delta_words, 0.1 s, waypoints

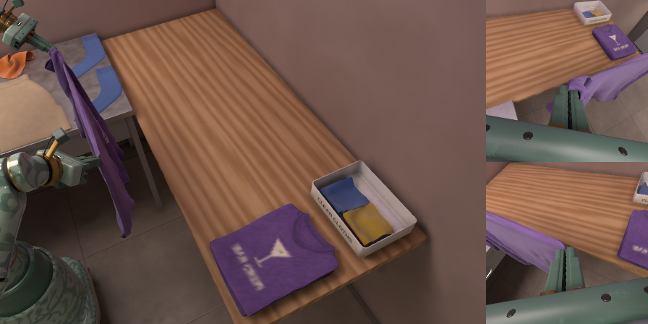R -391 720 617, 36 63 69, 89 0 -46, 2. L -625 692 1058, 76 64 -10, -13 0 -99, 2. Base. Camera 1984, -3 77 64, 100 3 0

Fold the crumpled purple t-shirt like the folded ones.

R right 1 down 1 near 1 tipaway 0 close 1 L down 1 away 2 tipleft 1 close 2 B500500500
